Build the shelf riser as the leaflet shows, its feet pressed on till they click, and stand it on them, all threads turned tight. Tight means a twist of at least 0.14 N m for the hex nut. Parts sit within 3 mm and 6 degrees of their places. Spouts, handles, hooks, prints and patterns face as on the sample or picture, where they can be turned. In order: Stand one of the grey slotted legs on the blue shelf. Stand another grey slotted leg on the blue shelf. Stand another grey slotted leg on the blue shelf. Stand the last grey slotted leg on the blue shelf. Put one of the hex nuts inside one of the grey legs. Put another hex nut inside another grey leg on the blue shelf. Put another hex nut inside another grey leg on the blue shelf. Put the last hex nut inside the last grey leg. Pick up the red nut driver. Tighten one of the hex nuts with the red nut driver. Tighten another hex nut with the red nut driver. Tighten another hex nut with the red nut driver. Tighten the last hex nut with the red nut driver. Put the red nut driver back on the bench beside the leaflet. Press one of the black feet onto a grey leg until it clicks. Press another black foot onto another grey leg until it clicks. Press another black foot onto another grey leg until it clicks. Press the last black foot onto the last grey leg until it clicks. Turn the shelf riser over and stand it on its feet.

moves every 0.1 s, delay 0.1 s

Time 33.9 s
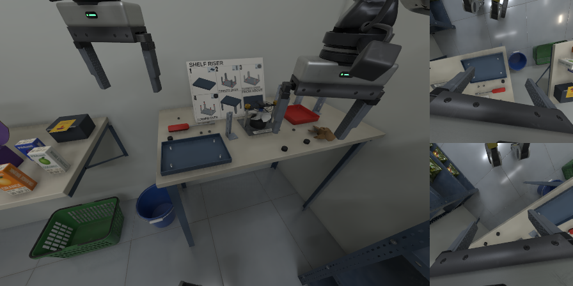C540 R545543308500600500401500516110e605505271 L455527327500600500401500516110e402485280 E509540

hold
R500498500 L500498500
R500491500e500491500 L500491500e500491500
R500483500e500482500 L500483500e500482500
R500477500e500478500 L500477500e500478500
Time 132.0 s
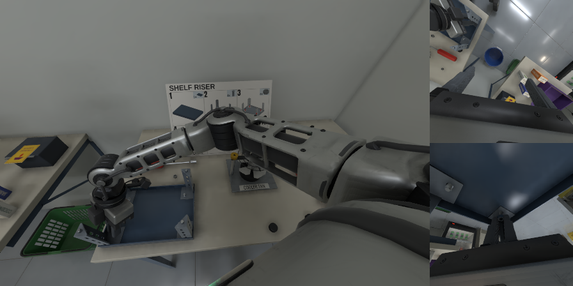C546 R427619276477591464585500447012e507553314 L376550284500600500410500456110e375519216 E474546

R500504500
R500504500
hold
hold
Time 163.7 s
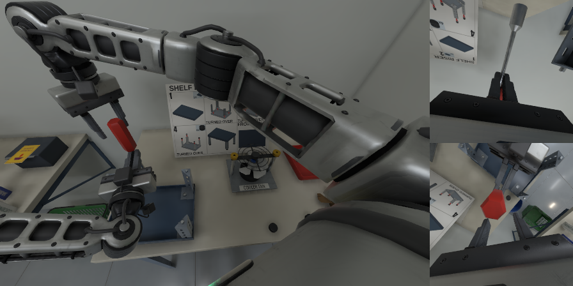C546 R432564324500600500443500418050e502521314 L440580319473500596404500473007e393546255 E474546

R500500500
hold
hold
R503501498
R507504495500499500500
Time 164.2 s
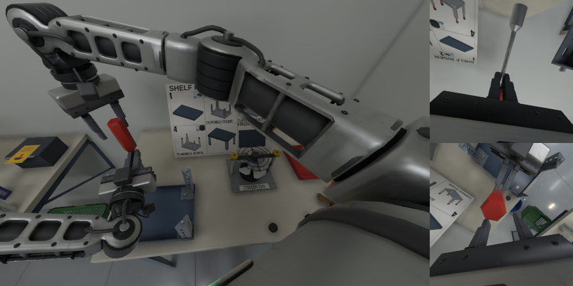C546 R432564323500600500444500417050e503521315 L440580319473500596404500473007e393546255 E474546

R511507493500498500500
R514508491500497500500
R515508490
R513507491500499500500
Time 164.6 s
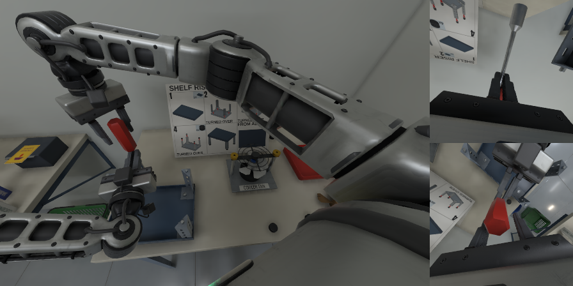C546 R438567319500600500446500416050e509524319 L440580319473500596404500473007e393546255 E474546

R510504494
R506502496
hold
hold
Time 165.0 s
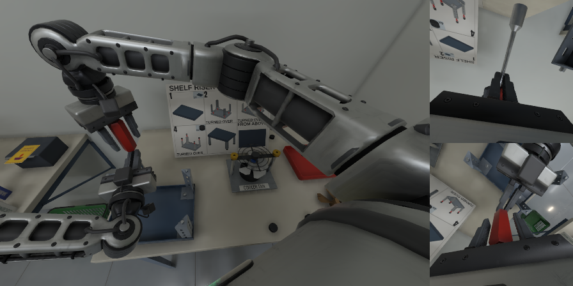C546 R441569318500600500447500415050e512525321 L440580319473500596404500473007e392546255 E474546

R500500500500500499460
R500500500500500500460
R500500500500500500460
R500500500500500500490
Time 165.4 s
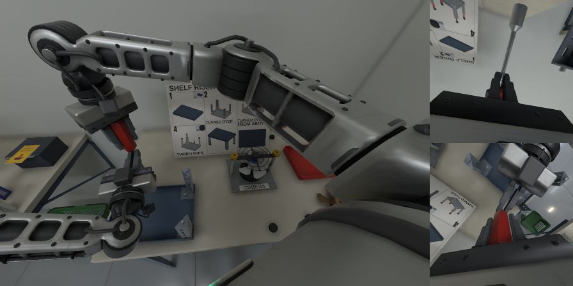C546 R441569318500600500447500415029e512525321 L440580319473500596404500473007e392546255 E474546

R500499500500500500490
R500499500500500500490
hold
R500500500
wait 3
L500500500500500500519
hold
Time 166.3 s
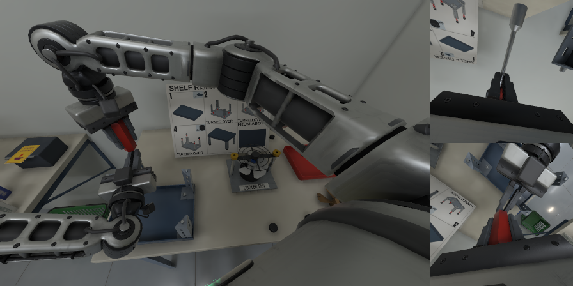C546 R441569318500600500447500415029e512525321 L440580319473500596404500473026e393546255 E474546

hold
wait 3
L501500498
L502500494e498506496
L503501488e497510493
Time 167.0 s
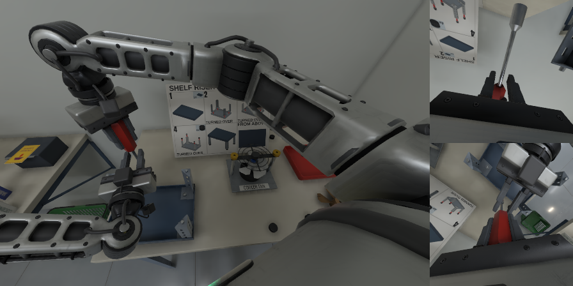C546 R441569318500600500447500415029e512525321 L440580317473500596404500473026e392546254 E474546

L505501481e496517488
L507504477498501500500e495519485
L507510476494501499500e495518484
R502499498500498500500 L506517478490502499474e495518481
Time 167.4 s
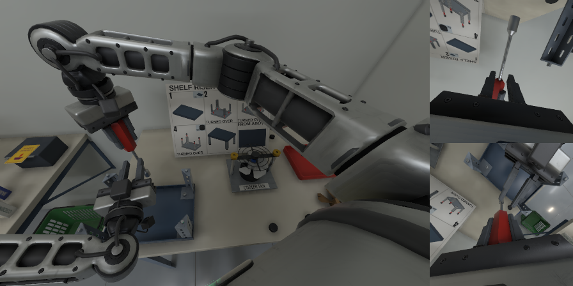C546 R441568317500600500447500415029e512525321 L443583308474507596403499474026e390554248 E474546

R505500495500496500500 L506525481486503498500e493516479
R510501489500492500500 L506529483484504497500e494510483
R516501482500488500500 L506529483483504497500e495503489
R521501477500485500500 L506530483482504497500e496500492
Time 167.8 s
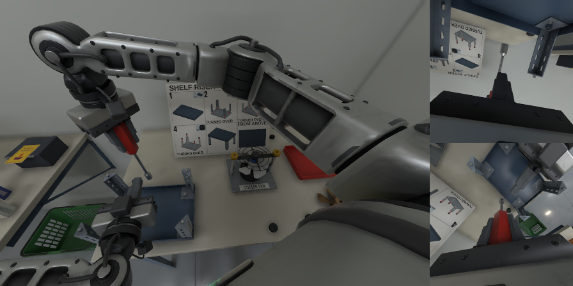C546 R446569311500600501460501408029e516525323 L446595300480532593402498480000e388559241 E474546

R523501476499483500500 L506530482482504497500e496499493
R523501475499482500500 L506530482483504497500e495498495
R523502474500482499500 L505529482483505497500e496497495
R524502474500482499500 L505528482483505497500e497497495
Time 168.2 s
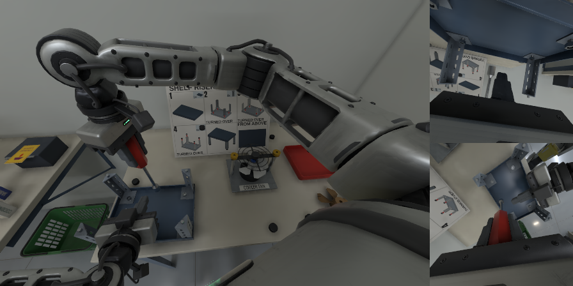C546 R455569301500600500483500401029e522527326 L448607293488553584401498487000e386558238 E474546

R523501474500482500500 L505528482484504497500e497497496
R523501475500482500500 L505525485486503497500
R523501474499483499500 L503521490490502498500
R523501475499483499500 L502516495495502499500
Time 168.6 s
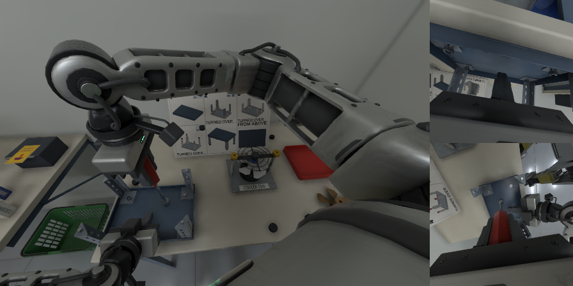C546 R467571288500600500514500401029e526528327 L450619286494570571400500492000e386558237 E474546

R522502477500484500500 L501512498
R518501481500486500500 L500508499
R512500486500490500500 L500506500
R507500492500495499500
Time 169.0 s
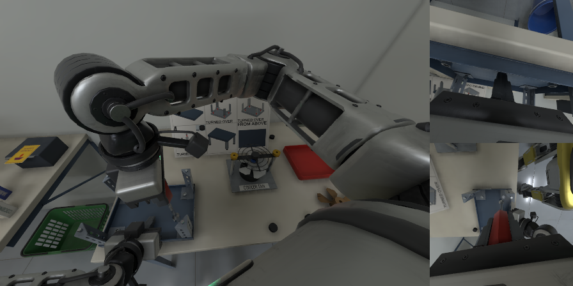C546 R474571282500600501531501405029e527529328 L450622286495570571400500493000e386560236 E474546

hold
hold
hold
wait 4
R499499500
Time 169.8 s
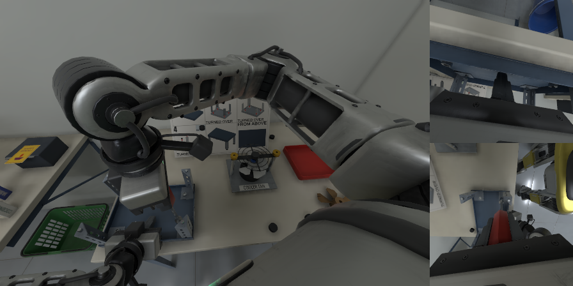C546 R474571281501600500532500405029e527529328 L450622286495570572400500493000e386560236 E474546

hold
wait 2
R500503501
R500507501
R501512500
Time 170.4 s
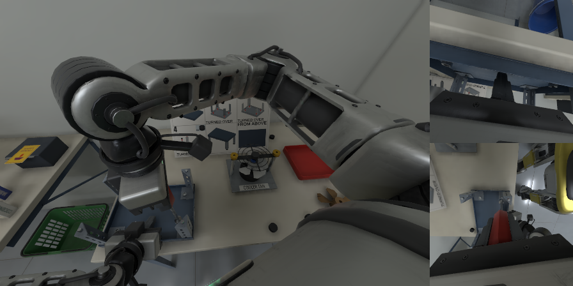C546 R474573281501600500532500405029e527530328 L450622286495570572400500493000e386560236 E474546

R501515500
R501514500
R501511500
R500508500
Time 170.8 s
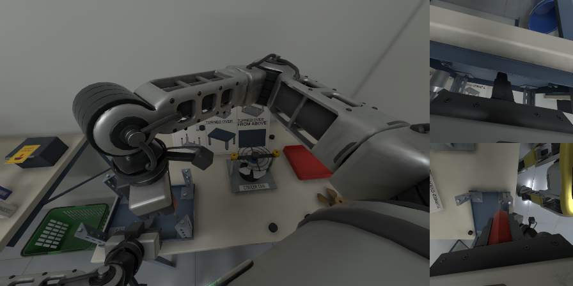C546 R475579281501600501532500405029e528533328 L450622286495570572400500493000e386560236 E474546

R499505500
R499503500
R500503500
R500503500499500501500
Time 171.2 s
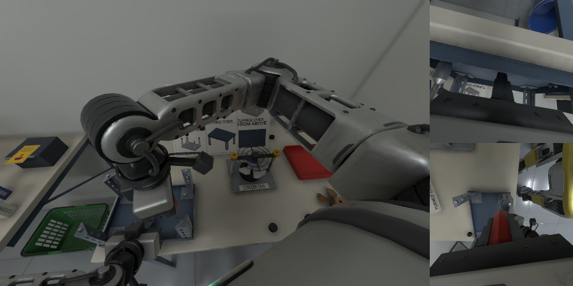C546 R475580281501600501532500405029e528534328 L450622286495570572400500493000e386560236 E474546

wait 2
R499503500
hold
R499502500
R499501500
R499500500
